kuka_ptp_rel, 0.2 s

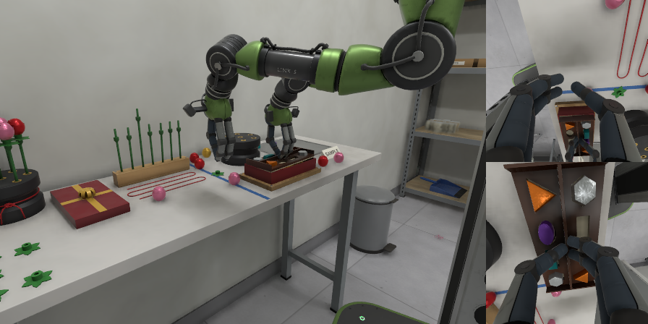R joints -37 1 88 -28 -71 -121, 432 1 73, -12 2 -99, -95 28 12, 0, tips 0 -8 144, 12 8 146, -12 8 147. L joints 7 -3 101 23 -67 141, 492 236 122, -4 2 -100, 88 -48 -4, 11, tips 0 15 145, 12 -13 146, -12 -14 147. Torso joints 777. Base. Camera 63 819 334, 50 -81 -31, -85 -52 -1

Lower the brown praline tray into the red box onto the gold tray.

R: PTP_REL {A1 -0.36, A2 -0.76, A3 0.12, A4 -0.99, A5 1.43, A6 1.30}
L: GRIP(11.4)
